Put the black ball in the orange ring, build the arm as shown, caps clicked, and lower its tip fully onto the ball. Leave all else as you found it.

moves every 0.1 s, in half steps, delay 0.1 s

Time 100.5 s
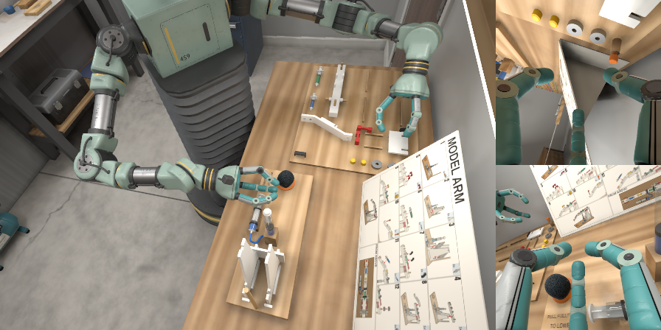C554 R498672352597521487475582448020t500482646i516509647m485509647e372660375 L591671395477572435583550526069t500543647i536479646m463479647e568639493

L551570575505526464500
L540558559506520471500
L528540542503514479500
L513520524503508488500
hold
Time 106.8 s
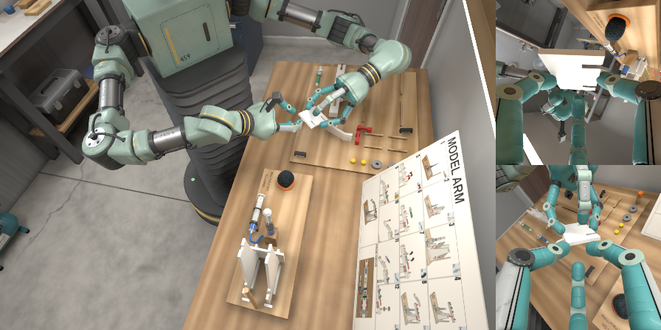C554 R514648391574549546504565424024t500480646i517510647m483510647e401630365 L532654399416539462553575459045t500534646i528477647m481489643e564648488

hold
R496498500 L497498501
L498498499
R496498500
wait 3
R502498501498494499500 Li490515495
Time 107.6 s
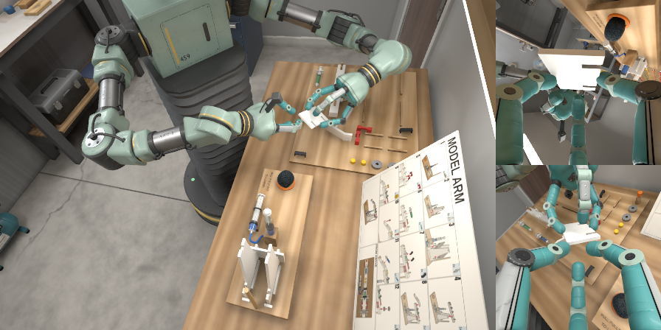C554 R514648391574549546504565424024t500480646i517510647m483510647e401630365 L532654399416539462553574459045t500534646i528477647m481489643e564648488

R507500504498488496500
R517506510496484495500
R527514516496486495500
R530516520496490495500
R527516521
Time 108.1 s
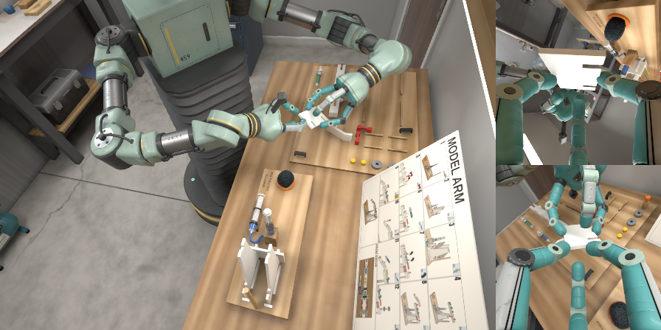C554 R518650392571548551512563423024t500480646i517510647m483510647e405631366 L532654399416539462553574459045t500534646i529478647m481489643e564648488

R518510517
R510506511
R503502507
hold
hold
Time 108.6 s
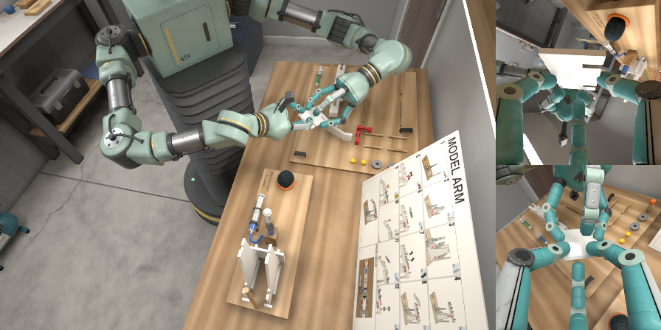C554 R521652395571548552514562423024t500480646i517510647m483510647e409633367 L532654399416539462553574459045t500534646i529478647m481489643e564648488

Rt500503500i496498500m504498500
Rt500504500m505497500
Rt500504500i495497500
Rt500504501i495497500m505497500
Rt500504501i495497500m505497500
Rt500505500i495497500m505497500
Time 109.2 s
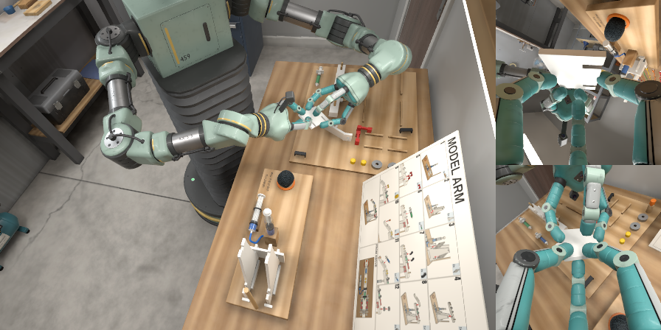C554 R522652395571548552514562423012t500485647i512507647m488507647e410633367 L532654399416539462553574459045t500534646i529478647m481489643e564648488

Rt500506499i499500499m501500499
Rt500507499
hold
Rt500506500
Rt500503499i497498499m505497498
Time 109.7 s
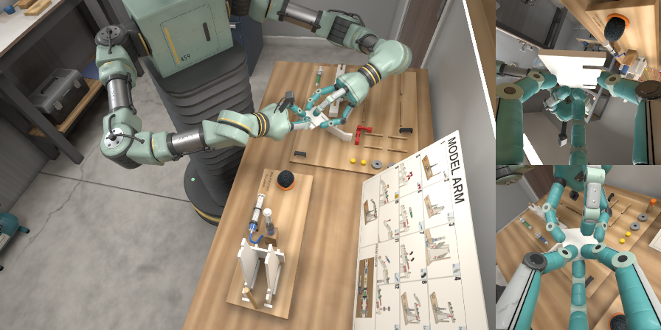C554 R521652395571548552514562423008t500491647i510506646m487508647e410633367 L532654399416539462553574459045t500534646i529478647m481489643e564648488

Rt500507495i491495495m511493494
Rt500511492i486492491m517490490
Rt500513492i486492491m518489489
Rt500512493
Lt500492498i488514494
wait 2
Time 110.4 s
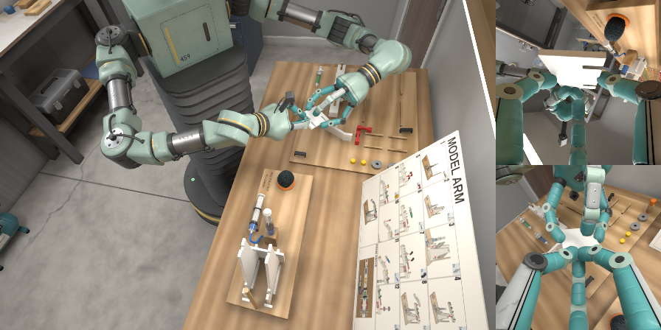C554 R522652395571548552514562423002t500493646i506503644m489507647e410633368 L532654399416539462553574459045t500534646i529478647m481489643e564648488

Lt500496499i494507498
Lt500499500i501500500
Lt500501500i502499500m499499500
R497496501500500500500 Lt500503500i503499500m497498500
Rt500510494i491495494m514491491 Lt500504500i504498500m496498500
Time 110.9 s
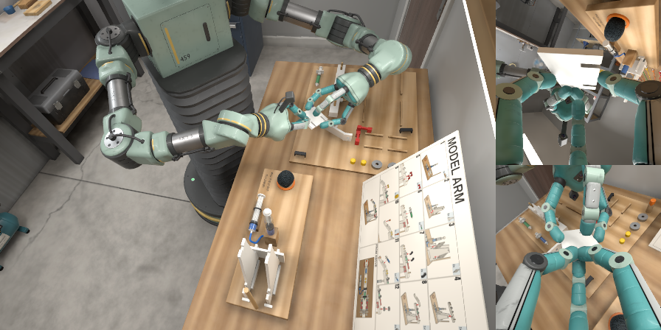C554 R521652395571548552514562423002t500493646i506503644m489507647e410633367 L532654399416539462553574459047t500535646i530477647m481489643e564648488

Rt500508496i493497496m512492493 Lt500507500i506498500m488493502
Lt500505500i505500500m487493503
Rm511492493 Li503502500m488493503
Lm492496502
Li501502500
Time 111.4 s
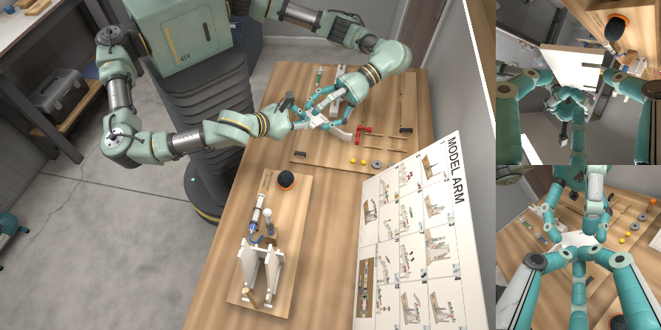C554 R522652395571548552514562423002t500492646i507502644m489507647e410633368 L532654399416539462553574459066t500542646i536478647m466480646e564648488

Lm497499501
hold
Lm499499500
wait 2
L499496502
L504494505
L515488509
L527482516
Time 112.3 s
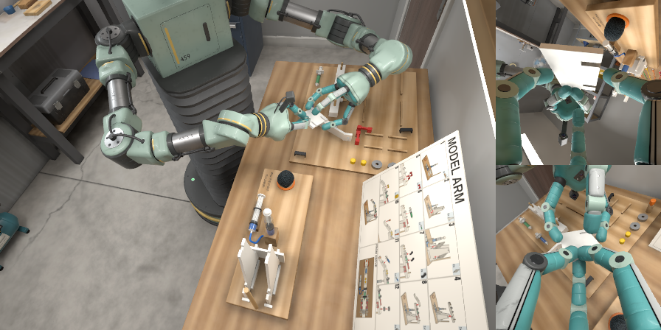C554 R522652395571548552514562423002t500492646i507502644m489507647e410633368 L533654399416539462553574459068t500542646i537479647m463479646e564648488

L537476520
L542476523
Rm510491493 L537478520
L526484515
L511490509
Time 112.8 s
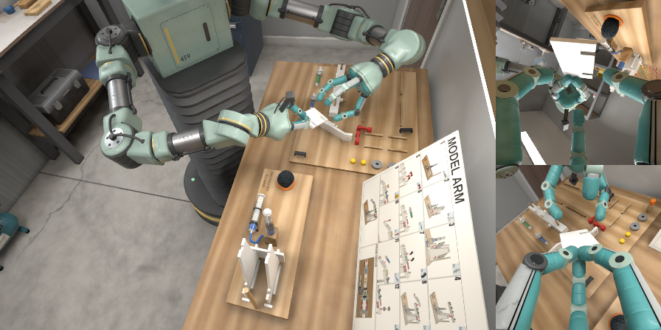C554 R522652395571548552514562423002t500492646i507502644m489507647e410633368 L541650403416539462553574459068t500542646i537479647m463479646e566643490

hold
L497496501
hold
hold
R491482495503504502500
R487462483507510504500
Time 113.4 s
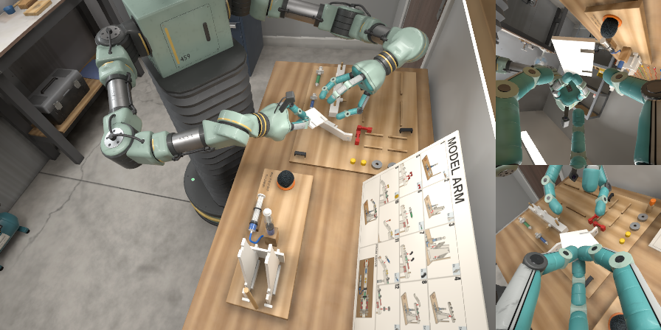C554 R522652395571548552514563423002t500492646i507502644m489507646e410633367 L543649404416539462553574459068t500542646i537479647m463479646e566642490

R477428465513520505500
R470400452516528508500
R466384445521532508500
R465380442521534508500
R463382436523534509500
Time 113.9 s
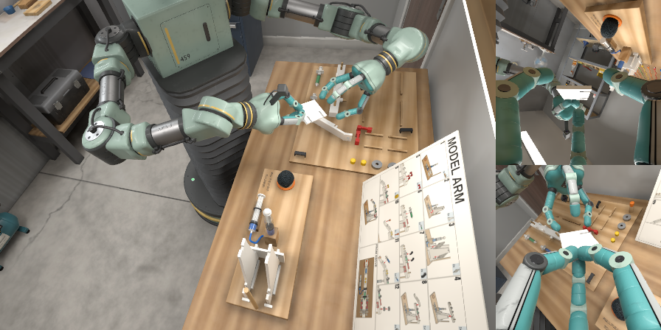C554 R517635386577547544497571430002t500492646i507502644m489507646e404625365 L543649404416539462553574459068t500542646i537479647m463479646e566642490

R460386430524536507500
R453408414526536506500
R444436399527536505500
R439466384528536503500
R432484376528536503500
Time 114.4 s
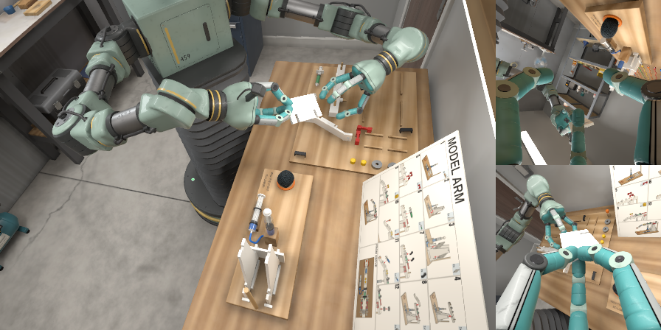C554 R507615364585544530475583450002t500492646i507502644m489507646e392613364 L543649404416539462553574459068t500542646i537479647m463479646e566642490

R433494374527534502500
R434498377527534502500
R436500378528534500500
R435500375529534499500
R432500371529534499500
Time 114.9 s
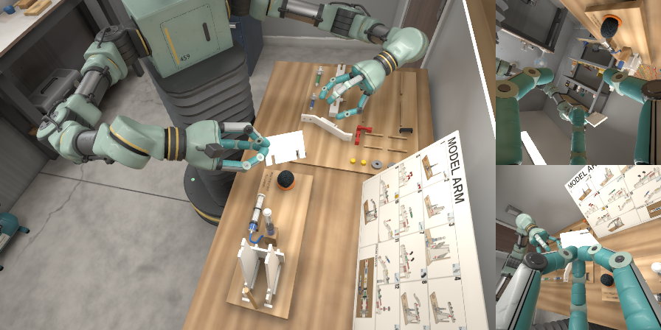C554 R494615336590540516464591477002t500492646i507502644m489507646e384614364 L543649404416539462553574459068t500542646i537479647m463479646e566642490

R432498368530534497500
R431498370531534495500t500509495i493496496m510491494
R433498374529532494500
R439502387526530495500t500510495i492496496
R449504402525528494500t500511494i491496495m511490493
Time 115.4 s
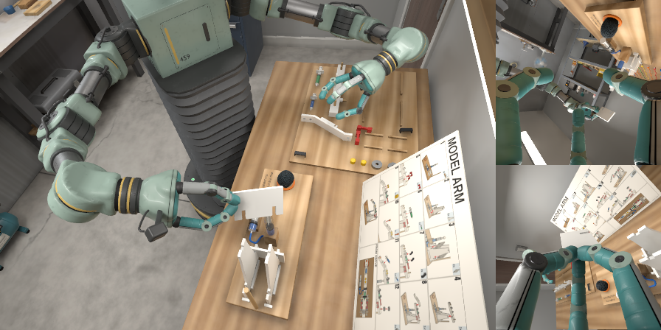C554 R481615310593535504465593504002t500492646i507502644m489507647e385613364 L542649404416539462553574459068t500542646i537479647m463479646e566642490

R458522422525526494500t500512493i489495494m513489492
R467550438526528492500i489495493m514489491
R475588460529530490500t500513492i488494492
R483620481530532488500m515489491
R490638497532532486500
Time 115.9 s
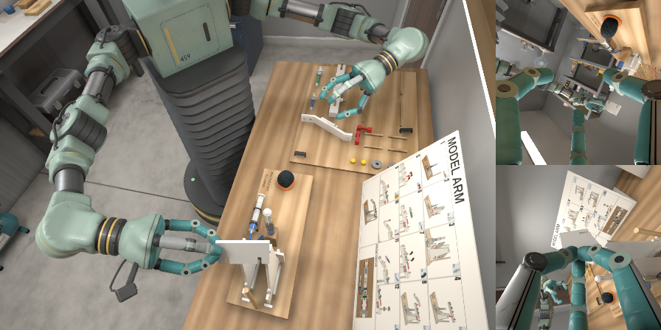C554 R474628293595530490475591532002t500493646i506502644m489507647e388620364 L543649404416539462553574459068t500542646i537479647m463479646e566642490

R494644506530530485500
R498642508530528485500
R499634509528526484500
R499618506524522487500
R499600506518516490500
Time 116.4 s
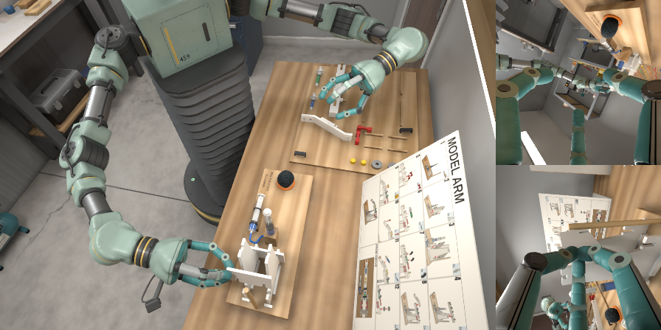C554 R473656293594524477491584553002t500493646i506502644m489507647e379639366 L542649404416539462553574459068t500542646i537479647m463479646e566642490

R500574504510510494500
R498548503
R498524503501502498500
hold
hold
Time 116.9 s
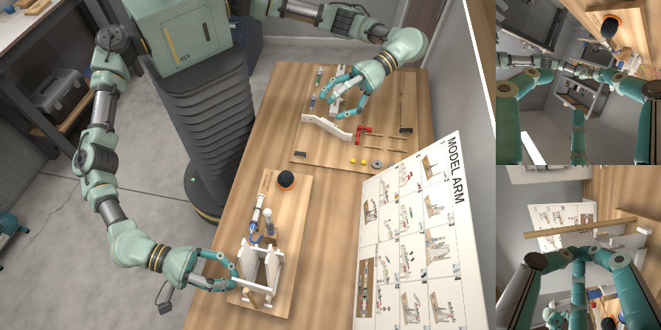C554 R473669293594522473498581559002t500493646i506502644m489507647e380650369 L543649404416539462553574459068t500542646i537479647m463479646e566642490

hold
hold
hold
R500496504
R501496505
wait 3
R501498503502498504500
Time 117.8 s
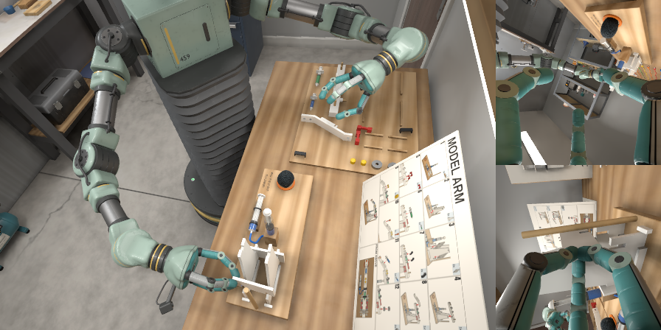C554 R474669294594522473498581559002t500493646i506502644m489507647e380650369 L543649404416539462553574459068t500542646i537479647m463479646e566642490

R501500503503496507500
R502502501504496509500
R502504501504496509500
R502506501
R499510502502498504500
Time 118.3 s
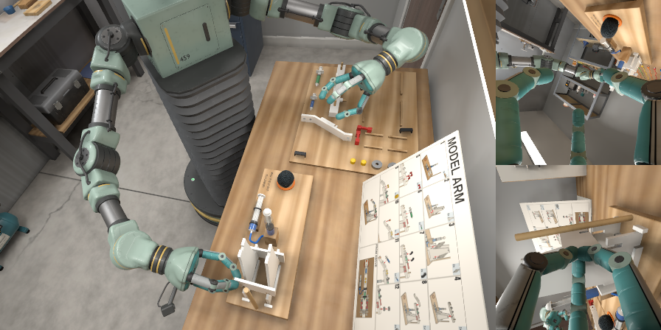C554 R474671293593528476492579561002t500493646i506502644m489507647e382648368 L543649404416539462553574459068t500542646i537479647m463479646e566642490

R495512504499498497500
R492516505497500489500
R494520506
R495522504
R497516505
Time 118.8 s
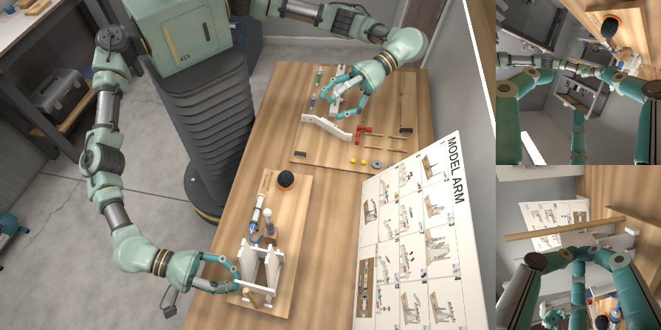C554 R474675293594524476495580560002t500493646i506502644m489507647e384650369 L542649404416539462553574459068t500542646i537479647m463479646e566642490

R499514506
R499506509498500499500
R501502510
hold
R498500503
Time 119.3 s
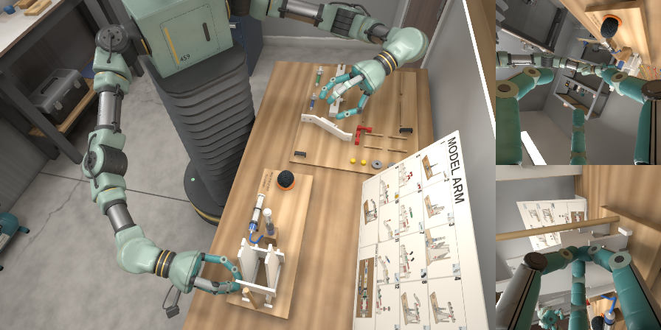C554 R474678294594523476495580560002t500493646i506502644m489507647e385653370 L543649404416539462553574459068t500542646i537479647m463479646e566642490

hold
R498500503
R500504504t500509495i493497496m510491494
R500506504
R498508503
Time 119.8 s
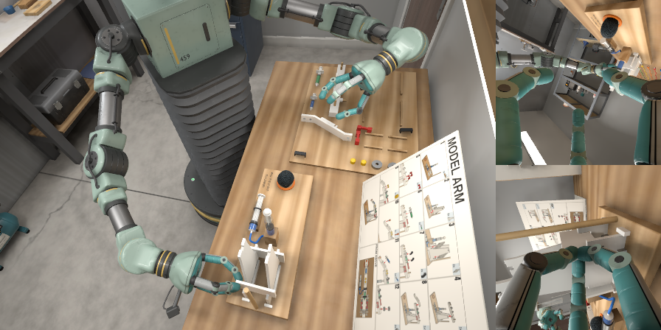C554 R474679294594523476495580560002t500493646i506502644m489507647e385653370 L543649404416539462553574459068t500542646i537479647m463479646e566642490

R498506503
R497504505
hold
hold
R498496503
hold
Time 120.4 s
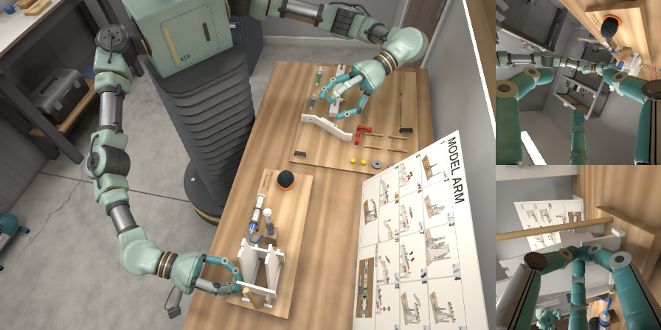C554 R474680294594523476495580560002t500492646i506502644m489507647e386654370 L543649404416539462553574459068t500542646i537479647m463479646e566642490

hold
R498504503501498498500
R498514503
R498518503
R498514503t500507496i494498497m508493495
R497506505t500502499i498499499m503498499
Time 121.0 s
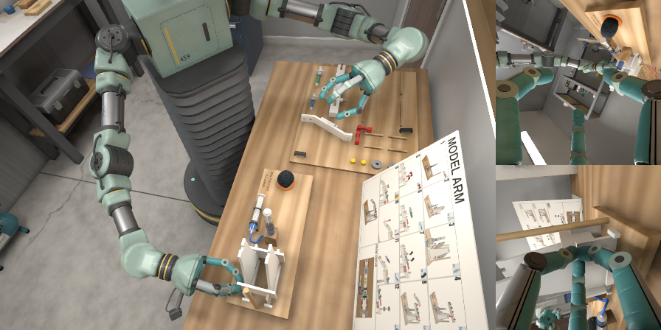C554 R474683294595523477495580560002t500492646i506502644m489507647e389654371 L543649404416539462553574459068t500542646i537479647m463479646e566642490

Rt500499500i501500500m499500500
Rt500498500i502501500m498501500
Rt500497500i503502500m497501500
Rt500496499i504503500m497502499
Rt500493500i505504501m496502499
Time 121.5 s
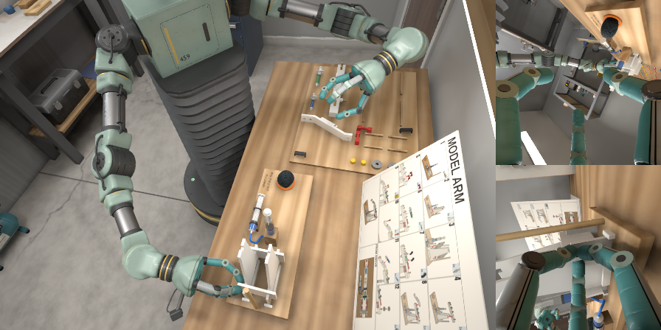C554 R474684294595523477495580560007t500490646i508503644m486508647e390655371 L542649404416539462553574459068t500542646i537479647m463479646e566642490

Ri505504502m498501500
Ri504503502
Rt500498500i503502501m501500500
Ri502502501
hold
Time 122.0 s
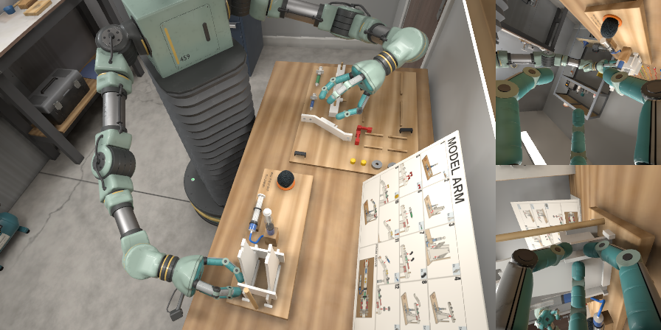C554 R474684294595523477495580560019t500482646i515508646m484509647e390655371 L543649404416539462553574459068t500542646i537479647m463479646e566642490

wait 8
R494494506
R490494508
R478492510
R467490513
R460486513
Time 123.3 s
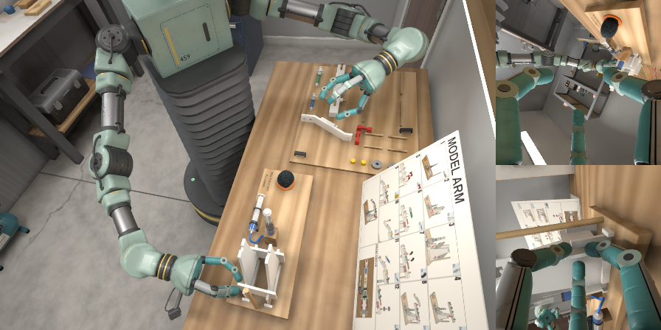C554 R472683294595523477495580560020t500482646i515509647m484509647e387655371 L543649404416539462553574459068t500542646i537479647m463479646e566642490

R459486515
R464488513
R473490510
R484492507
R494494506
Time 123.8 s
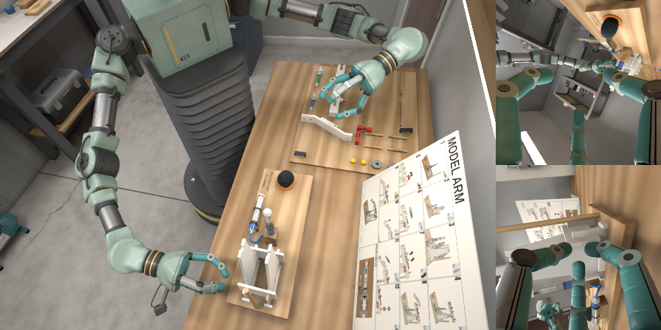C554 R464682296595523477495580560020t500482646i515509647m484509647e377656372 L542649404416539462553574459068t500542646i537479647m463479646e566642490

hold
hold
R498496503
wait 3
R499496502
hold
hold
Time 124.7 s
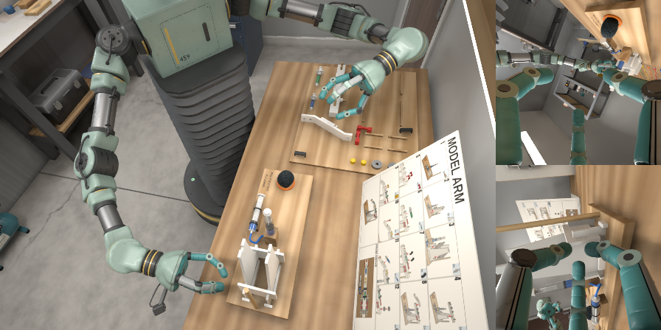C554 R464681296595523477495580560020t500482646i515509647m484509647e376656372 L542649404416539462553574459068t500542646i537479647m463479646e566642490

hold
L502504520502500492500t500496500i496502500m504502500
L508512537505500484500t500495500i496503500
L516526568510500471500i496503500m504502500
L520536591514502462500t500499500i499501500m501501500
L527546611517502452500t500493499i491505498m509505498
